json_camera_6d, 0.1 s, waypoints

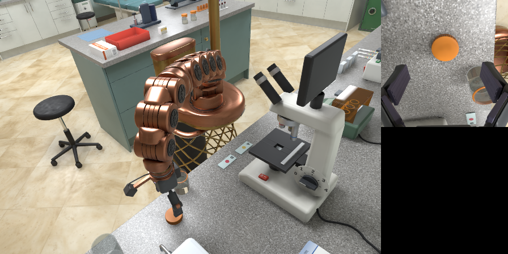R -62 218 760, 10 78 61, -54 -48 70, 96. Camera 717, -10 -78 -61
{"arm": {"position": [-0.062, 0.218, 0.760], "rotation": [-0.837, 0.401, -0.372, -0.537, -0.476, 0.696], "gripper": 0.096}}

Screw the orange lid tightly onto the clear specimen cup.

{"arm": {"position": [-0.061, 0.227, 0.769], "rotation": [-0.839, 0.396, -0.373, -0.535, -0.478, 0.696], "gripper": 0.076}}
